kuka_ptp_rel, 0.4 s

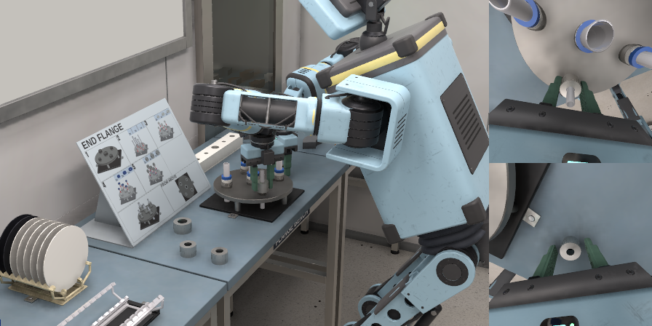R joints 111 45 -109 111 -102 70 -162, 447 -209 20, -1 1 -100, 78 -63 -1, 53. L joints 123 21 -112 116 -94 70 -126, 393 55 79, 0 0 -100, -65 -76 0, 35. Torso joints 401. Base. Camera -411 1769 908, 42 -83 -37, -90 -45 -1

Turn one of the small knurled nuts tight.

R: GRIP(24.5)
L: PTP_REL {A1 -0.01, A2 -0.06, A3 0.02, A4 -0.08, A5 0.01, A6 0.04, A7 0.03}
L: GRIP(49.6)
